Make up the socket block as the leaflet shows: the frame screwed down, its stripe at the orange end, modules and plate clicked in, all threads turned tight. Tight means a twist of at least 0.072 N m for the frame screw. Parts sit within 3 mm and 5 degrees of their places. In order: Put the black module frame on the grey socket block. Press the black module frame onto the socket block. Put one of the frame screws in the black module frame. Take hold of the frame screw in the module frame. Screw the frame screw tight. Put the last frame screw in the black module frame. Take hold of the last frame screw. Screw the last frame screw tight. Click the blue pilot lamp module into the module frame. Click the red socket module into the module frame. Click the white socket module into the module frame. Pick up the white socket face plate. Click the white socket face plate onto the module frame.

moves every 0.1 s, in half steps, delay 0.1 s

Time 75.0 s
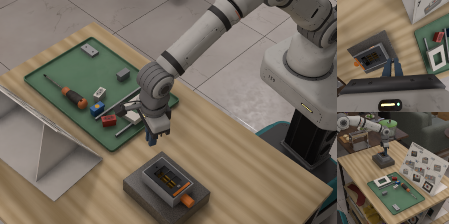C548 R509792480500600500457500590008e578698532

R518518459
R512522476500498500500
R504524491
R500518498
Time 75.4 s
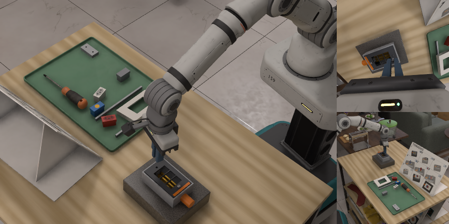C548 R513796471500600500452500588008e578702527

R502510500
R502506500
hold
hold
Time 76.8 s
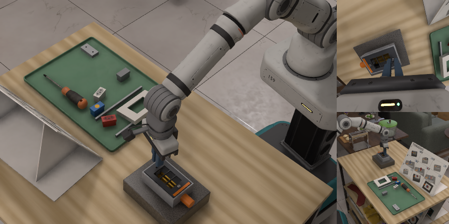C548 R513800471500600500452500588008e578703526

R500510500
R500510500
R500510500
R500512500
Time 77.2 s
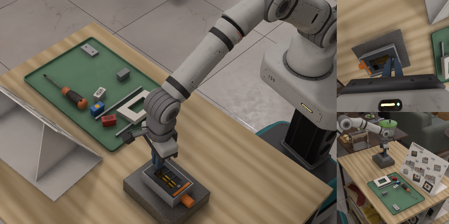C548 R513802470500600500452500588008e577704526

R500510502
R500510502
R500508502
R500506500
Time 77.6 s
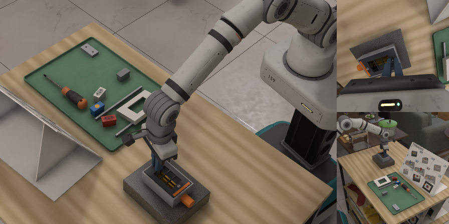C548 R513805471500600499452501588008e576705526

hold
hold
R500504500500528500500
R500504500500558500500
R500504502500586500500
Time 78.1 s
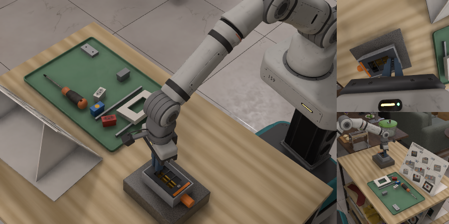C548 R513805471500600499458501591008e576705526

R500504502500602500500
R500502502500610500500
R500502502502614500500
R500502502502614500500
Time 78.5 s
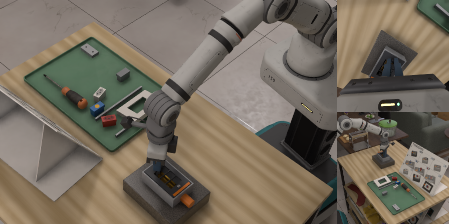C548 R513805470500600499526501596008e576705526

R500502502500614500500
R499502504500614500500
R499502504500614498500
R501502504500612498500
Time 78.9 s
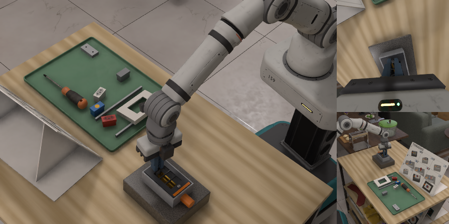C548 R513805470500600499589501545008e577705525

R501502504500612500500
R501502504502614500500
R501502504500614498500
R501500504500614498500
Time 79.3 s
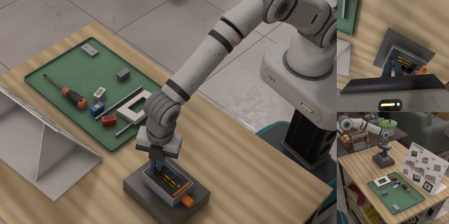C548 R513805470499600499594500465008e576705526

R503500503500614498500
R503500503500612498500
R503500503500612498500
R503500503500614498500
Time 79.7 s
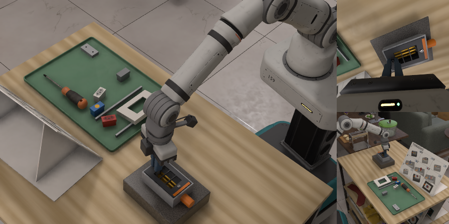C548 R513805470500600499538499407008e576705526

R503500503500614498500
R504500501500614500500
R504500501500614500500
R502500500500612500500
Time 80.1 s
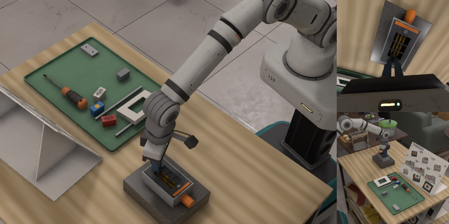C548 R513805471500600499457499410008e576705526

R502498500500612498500
R502498500498614500500
R502498499498612500500
R500498498500612500500
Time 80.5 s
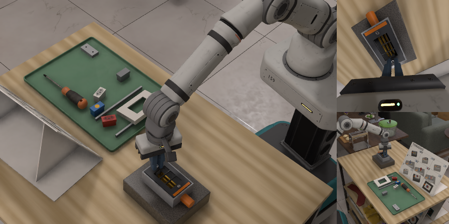C548 R513805471500600500404500471008e576705526

R500498498500608500500
R500498498500592500500
R500498500500568500510
R500498500500538502508
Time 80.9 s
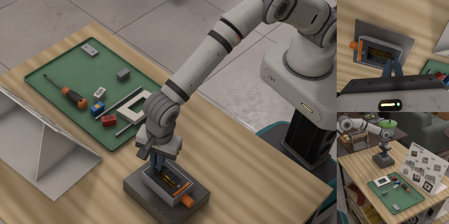C548 R513805471500600500411500546008e576705525

hold
R500498500500502500500
hold
hold
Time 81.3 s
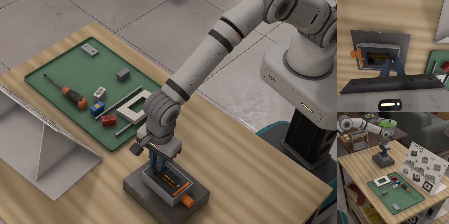C548 R513804471500600500420500560016e576705525

hold
R500500500500472500500
R500500500500442500500
R500500500500414500500
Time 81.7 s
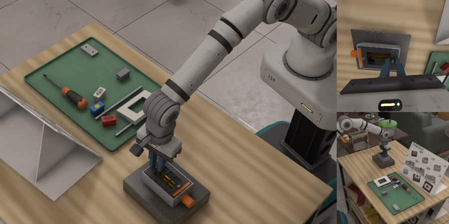C548 R513805471500600500416500554016e576705525

R500500500500398500500
R500500500500390500500
R500500500500388500500
R502498500500388500500
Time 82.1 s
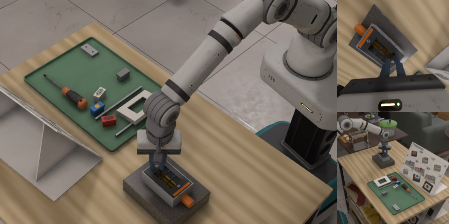C548 R513805470500600500401500486016e576705525

R502498500500388498500
R500498500500388498500
R500500502500388500500
R500500502500388500500
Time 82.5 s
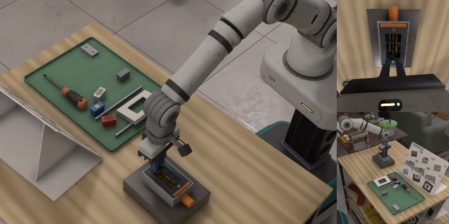C548 R513804470500600500443500418016e576705525

R500500500500388500500
R500500500500388500500
R500500500500388500500
R500498500500388500500
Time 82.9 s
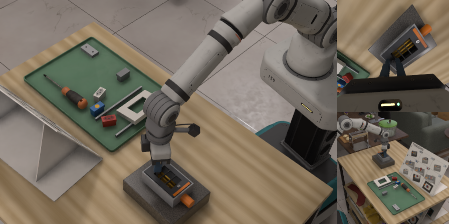C548 R513805471500600500522500403016e576705526

R500500500500388500500
R500500500500388500500
R502498500500388500500
R502498500500388500500
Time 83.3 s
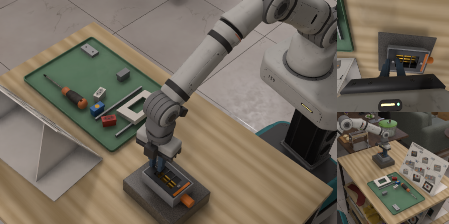C548 R513805470500600499587500451016e576705526

R500500500500388500500
R500500500500388500500
R500500500500388500500
R500498500500388502500
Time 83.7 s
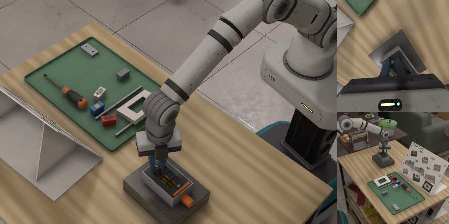C548 R513805470501600499595500531016e576705526

R500500500500388502500
R500500502500386500500
R500500502500386500500
R500498500500388500500
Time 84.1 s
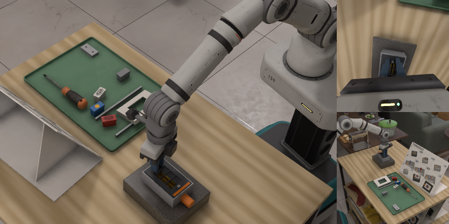C548 R513805471500600499541501591016e576705526

R502498500500392500500
R500500500500410500500
R500500500500432500500
R500500500500462500500
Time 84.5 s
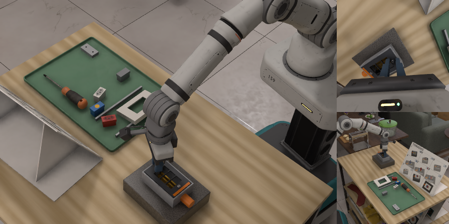C548 R513805471500600500467501594016e576705526

R500500500500486500500
hold
R500500500500500500484
hold
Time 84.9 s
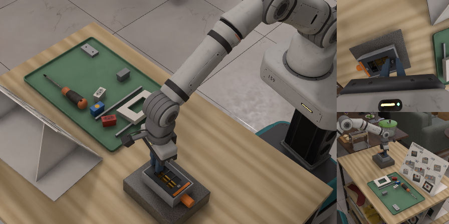C548 R513805471500600500451501587016e576705525

hold
hold
hold
hold
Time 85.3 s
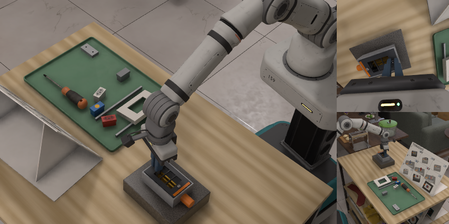C548 R513805470500600500451501587008e576705525

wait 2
R500498502500528500500
R500498502500560500500
R500498502500586502500
R500498502500602500500
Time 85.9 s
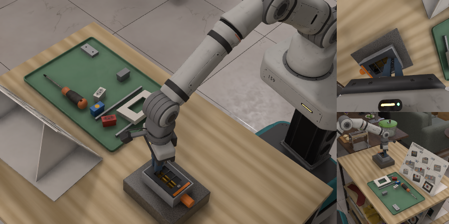C548 R513805470501600499470501595008e576705526

R500498502500610500500
R500498500500612500500
R500498500502612500500
R500498500500612500500
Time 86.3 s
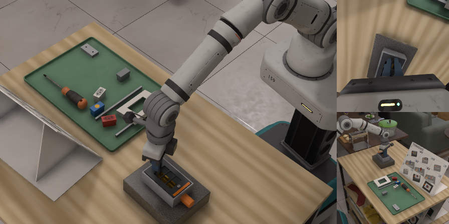C548 R513805470500600499546501589008e576705526

R500498500500612500500
R500498500500612500500
R500498500500612500500
R500498500500612500500
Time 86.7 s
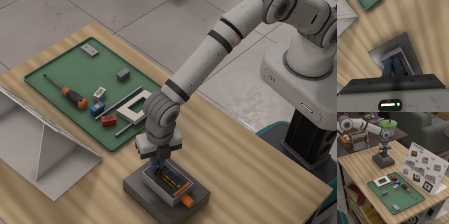C548 R513805470500600500597500526008e576705525

R500498500500612500500
R500498500500612500500
R500498500500612500500
R500498500500612500500
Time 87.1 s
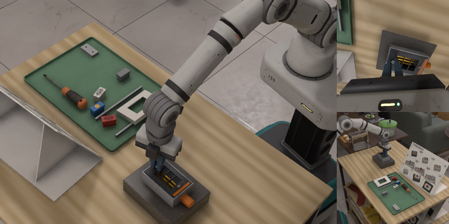C548 R513805470500600500584500446008e576705525

R500498500500612500500
R500498502500612500500
R500498502500612500500
R500498502500614502500
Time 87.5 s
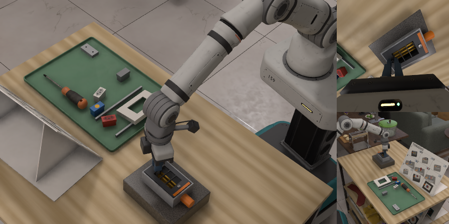C548 R513805470500600500518500402008e576705525

R500498502500614502500
R500498502500612500500
R500498502500612500500
R500498502500612500500
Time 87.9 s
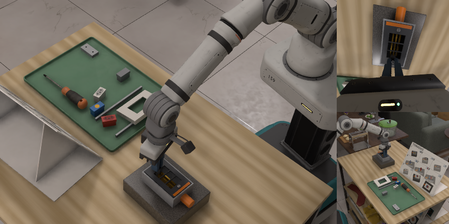C548 R513805470500600500439500421008e576705525

R500498502500612500500
R500498502500612500500
R500498502500612500500
R500498502500608500500
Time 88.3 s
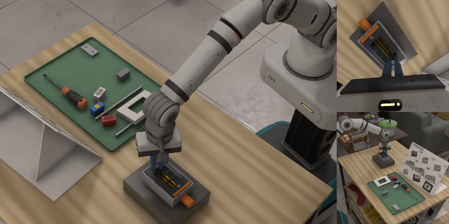C548 R513805470501600499400501492008e576705525

R500498502502592500500
R500498502502570500510
R500498502500538502508
hold
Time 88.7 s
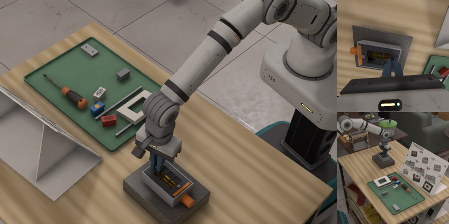C548 R513805470501600500417501556008e576705525

R502500500500502500500
hold
hold
hold
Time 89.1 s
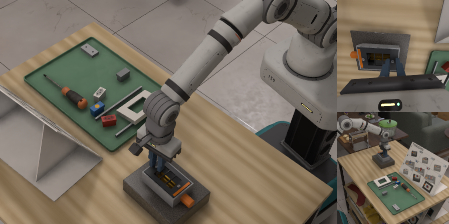C548 R513805471500600499421501561016e576705526

R500500500500472500500
R500500500500440500500
R500500500500414500500
R502498500500398500500
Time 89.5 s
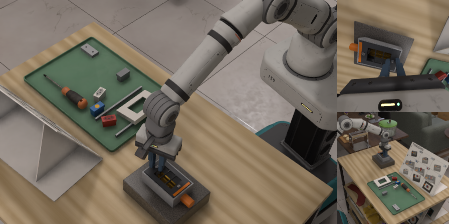C548 R513805471500600499406500535016e576705526

R500498500500390500500
R500500500500388500500
R500500500500388500500
R500500500500388500500
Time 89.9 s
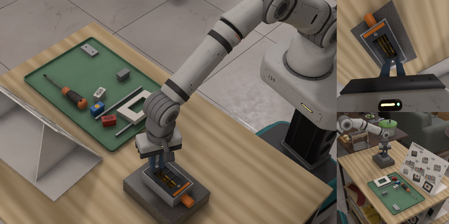C548 R513805471500600499410500457016e576705526

R500498500500388500500
R500500500500388500500
R502500500500388500500
R502500500500388500500
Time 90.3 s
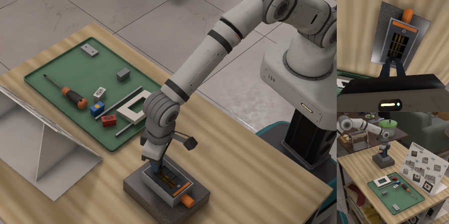C548 R513805470500600499471499404016e576705526

R500498500500388500500
R500498500500388500500
R500500502500388500500
R500500500500388500500
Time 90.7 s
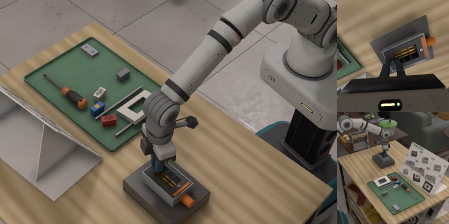C548 R513805470500600499551499414016e576705526

R500500500500388500500
R500500500500388500500
R500500500500388500500
R500498500500388502500
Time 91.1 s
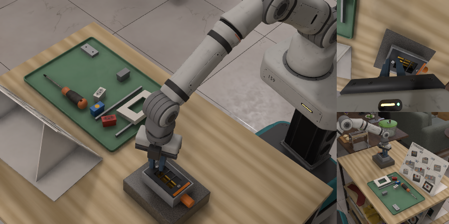C548 R513805470501600499598499479016e576705526

R502498500500388502500
R502498500500388500500
R500500500500388500500
R500500502500386500500
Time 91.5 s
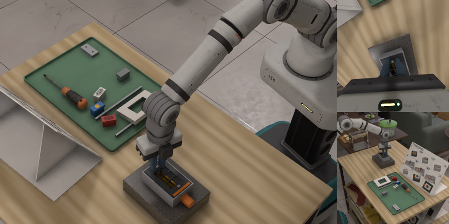C548 R513805470500600499581500558016e576705526

R500500502500386500500
R500500500500388500500
R500500500500388500500
R500498500500392502500
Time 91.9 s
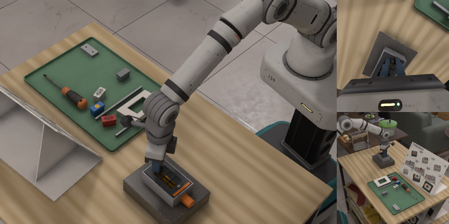C548 R513805471501600500512500599016e576705525

R500498500500410502500
R500500500500432500500
R500500500500462500500
R500500500500486500500
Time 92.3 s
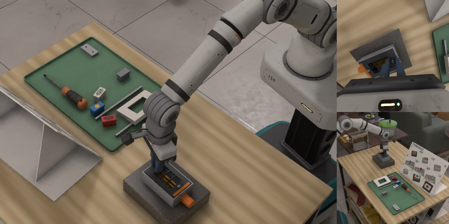C548 R513805470500600500453500588016e576705525

hold
R502500500500500500484
hold
R500498500
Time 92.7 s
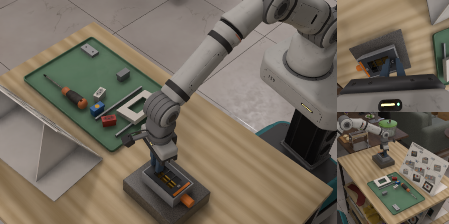C548 R513805471500600500451500587016e576705525

hold
hold
hold
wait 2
R500500500500528500500
